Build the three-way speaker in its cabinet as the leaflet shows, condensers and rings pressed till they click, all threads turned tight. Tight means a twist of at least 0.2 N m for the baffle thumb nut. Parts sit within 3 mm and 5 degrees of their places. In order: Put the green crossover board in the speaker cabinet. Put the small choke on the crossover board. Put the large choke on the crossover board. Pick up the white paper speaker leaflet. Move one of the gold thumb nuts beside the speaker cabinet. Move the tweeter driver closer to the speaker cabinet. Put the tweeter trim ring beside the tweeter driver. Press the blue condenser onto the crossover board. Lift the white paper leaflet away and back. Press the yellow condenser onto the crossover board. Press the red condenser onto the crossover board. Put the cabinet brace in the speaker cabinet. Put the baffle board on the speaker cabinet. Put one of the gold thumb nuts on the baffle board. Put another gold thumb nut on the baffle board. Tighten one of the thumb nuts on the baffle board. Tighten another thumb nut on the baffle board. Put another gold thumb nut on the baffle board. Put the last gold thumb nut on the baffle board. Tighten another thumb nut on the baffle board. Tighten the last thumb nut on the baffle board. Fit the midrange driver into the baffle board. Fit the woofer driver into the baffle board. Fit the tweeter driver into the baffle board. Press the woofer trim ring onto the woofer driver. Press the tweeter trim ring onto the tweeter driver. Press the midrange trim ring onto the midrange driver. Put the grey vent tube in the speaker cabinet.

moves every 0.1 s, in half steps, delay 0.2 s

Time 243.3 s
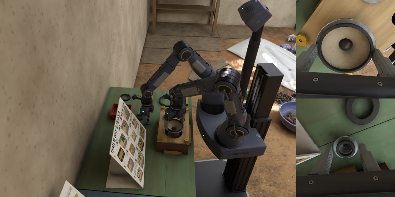C539 R503802565500600500540500592048e553683576 L541774522500600500585500552099e587667480

L502522501
L502522501
L502522501
L502520501
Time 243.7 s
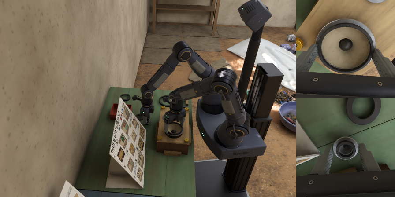C539 R503802565500600500540500592048e552683575 L541780522500600500585500552099e583669481

L502516501
L502510501
L502502501
hold
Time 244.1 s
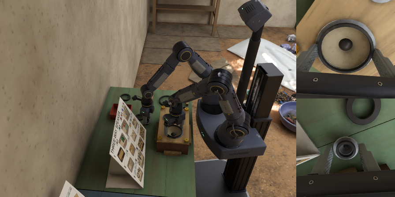C539 R503802565500600500540500592048e553683575 L541784522500600500585500552099e580670483

hold
R502498501500500500460 L502504501500500500510
R502498501500500500460 L502504501500500500509
R502498501500500500460
hold
R502498501500500500460
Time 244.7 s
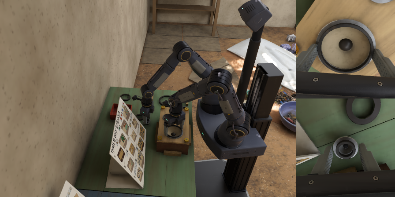C539 R503802565500600500540500592047e552683575 L541784522500600500585500552109e580670483

hold
R500482500 L497486495
R500452500 L489462489499498502500
R504424501 L471444477499496502500
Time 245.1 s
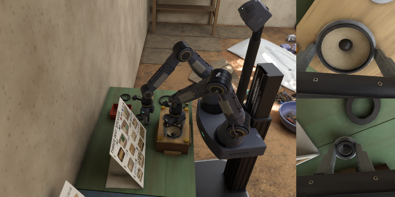C539 R503802565500600500540500592035e553683576 L541784522500600500585500552108e581670482

R508406502 L448438463500492500500
R520402501500502500500 L433442450500490500500
R541410503 L428448447500490500500
R567426506e574454525 L424448446500490500500
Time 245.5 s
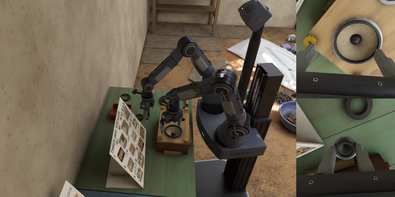C539 R504785565500600500540500592035e563674580 L532773516499600500583500556108e585669477

R585452507500502500500 L427450449500490500500
R597474508 L428450447498490499500
R604488508 L426450446498490499500
R608494509501502498500 L424448446499490502500
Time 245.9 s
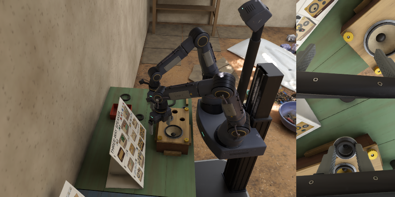C539 R519771566499600499541501591035e580664588 L516762504500600500579500562108e581671475

R606500508 L428450447499490502500
R590512506 L432454452499492502500
R561528504 L443462459500494500500
R534530503 L460474472500496500500
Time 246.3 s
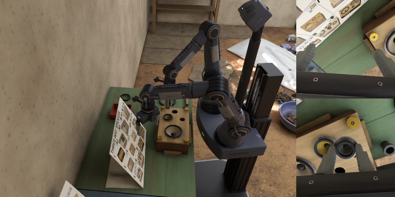C539 R541771567500600499542501591035e593660598 L500751492500600500574500567108e573676475

R512514501500502500500 L485488488
hold
L504498501
R502500501
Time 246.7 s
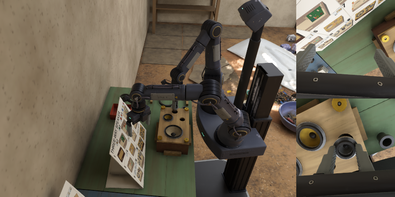C539 R547776568500600500543500590035e593660597 L492746487500600500572499569108e570679475

R502502499
R504504499500498500500
R506512500
R504522499
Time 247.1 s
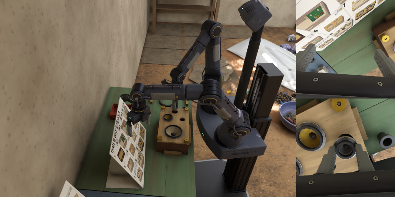C539 R547776568500600500543500590035e593660596 L493746487500600500572500569108e570679475

R502526501
R502528501
R502524501
R502518501
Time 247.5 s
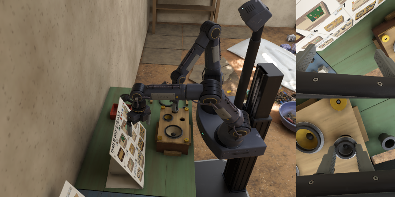C539 R547781568500600500542500591035e589661592 L493746487500600500572500569108e570679475

R502510501
hold
hold
R502504501500500500510
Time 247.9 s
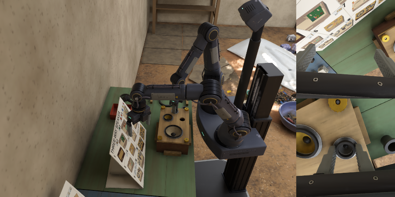C539 R547784568500600500543500591035e587662590 L493746487500600500572500569108e570678475

R502504501500500500509
hold
hold
R501496502
R501474504
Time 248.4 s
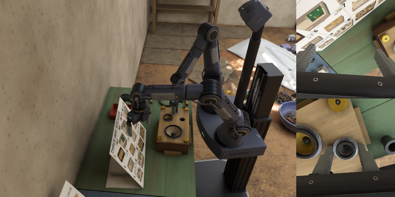C539 R547784568500600500543500590045e587662590 L493746487500600500572500569108e570679475

R501454513500498500500
R495462542500490500500
R488482573500480500500
R486506589500476500500
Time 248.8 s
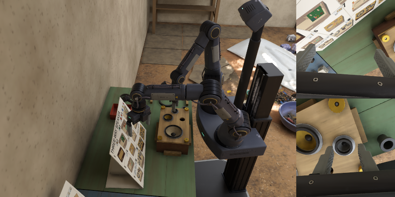C539 R547778571500600500540500592044e592661598 L493746487500600500572500569108e570679475

R485520591502476501500
R485528591502476501500
R486530587499476502500
R487534584499476502500
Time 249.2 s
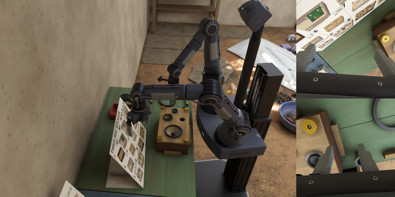C539 R543781591500600500522500598044e590662607 L493746487500600500572500569108e570679475

R487536577502476501500
R491542556502482501500
R498544529502488501500
R501528513
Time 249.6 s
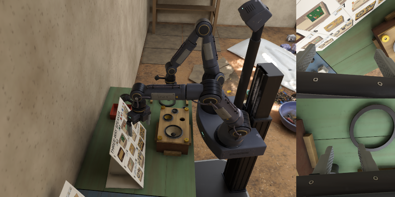C539 R540790607500600499506501600044e582664610 L493746488500600500572500569108e570678475

hold
hold
hold
hold
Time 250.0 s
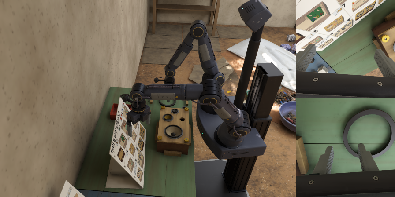C539 R540794609500600500503500600044e577666609 L493746487500600500572500569108e570678475

hold
R501522498500500500485
R501546498
R502554499
R502546499
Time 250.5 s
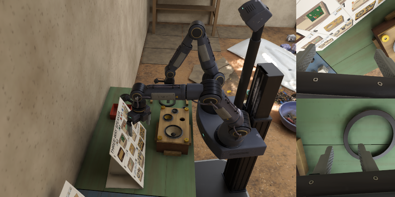C539 R540799609500600500503500600044e571668608 L493746487500600500572500569108e570679475

R502534499
R502520499
R502508501
R502502501
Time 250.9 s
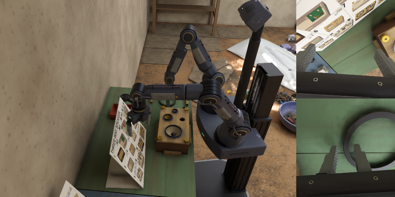C539 R540807608500600500503500600029e563673607 L493746487500600500572500569108e570678475

hold
hold
R502498501500500500471
hold
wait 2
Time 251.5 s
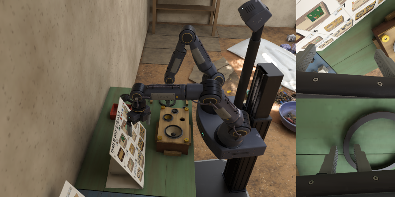C539 R540807609500600500503500600022e563673607 L493746487500600500572500569108e570678475

hold
hold
R501484498
R501454498
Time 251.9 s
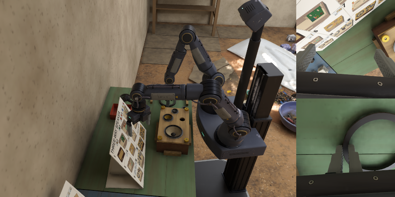C539 R540807609500600500503500600009e563673607 L493746487500600500572500569108e570678475

R502426499
R503406497
R503404482
R502408461
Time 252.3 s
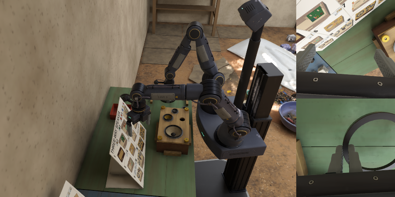C539 R540793608500600500503500600009e578665609 L493746487500600500572500569108e570678475

R502428438
R502452418
R502472401e503494466
R503486397
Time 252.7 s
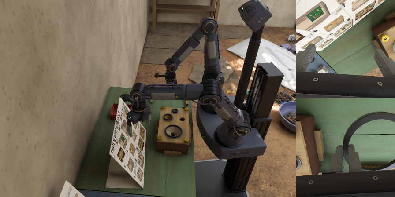C539 R540777596500600500504500600009e592662611 L493746488500600500572500569108e570679475

R505492398
R506492396
R503492397
R503494397
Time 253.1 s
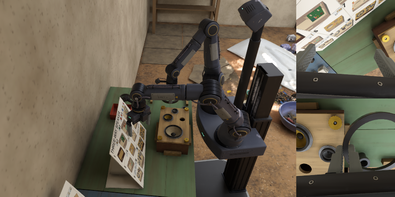C539 R541775573500600501504499600009e590661600 L493746487500600500572500569108e570679475

R503494397
R504494395
R503494399
R503492397
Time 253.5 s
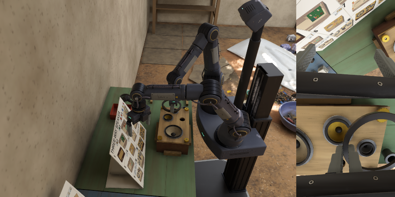C539 R541774550500600500504500600009e587662586 L493746487500600500572500569108e570679475

R503492397
R503494397
R503496399e497522429
R503500399
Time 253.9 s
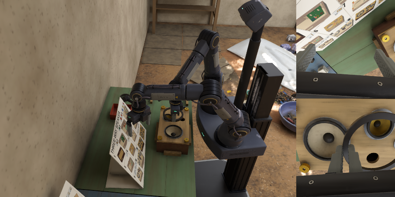C539 R541772528500600500504500600009e585666572 L493746487500600500572500569108e570679475

R503512416
R502528447
R503528474
R500514492
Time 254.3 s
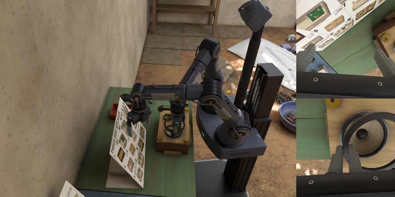C539 R542775509500600501503499600009e584672558 L493746487500600500572500569108e570678475

hold
R501498502
hold
hold
hold
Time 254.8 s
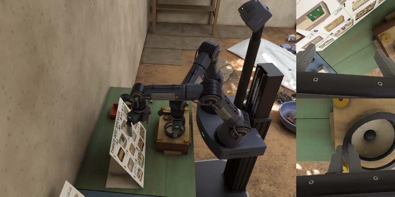C539 R542778508500600500503500600009e583673556 L493746487500600500572500569108e570678475

hold
R501498504
hold
R501498502
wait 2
R498504501502500494500
R493510502501500488500
